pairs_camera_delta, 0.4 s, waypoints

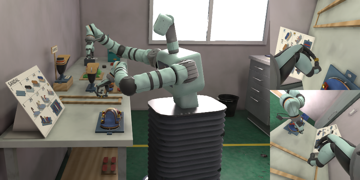R -278 -195 1706, 9 97 25, -22 26 -94, 12, tips 15 22 90, 15 57 92, 5 37 62. L -194 45 1546, -9 99 -7, 98 8 -21, 3, tips 15 -28 90, 15 -49 91, 6 -37 57. Base. Camera 548, 1 -96 -27

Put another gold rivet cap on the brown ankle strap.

R: position x=+0 y=+0 z=-1 grip=+1 thumb thumb_x=+0 thumb_y=+0 thumb_z=+0 index index_x=+0 index_y=+0 index_z=-1 middle middle_x=+0 middle_y=+0 middle_z=+0 | L: position x=+61 y=+31 z=-105 rotation rx=-0.6 ry=+23.8 rz=+5.9 grip=-2 thumb thumb_x=+0 thumb_y=-2 thumb_z=-1 index index_x=+0 index_y=+2 index_z=-1 middle middle_x=+0 middle_y=+0 middle_z=+1 | base forward=+0 left=+0 turn_left=+0.0
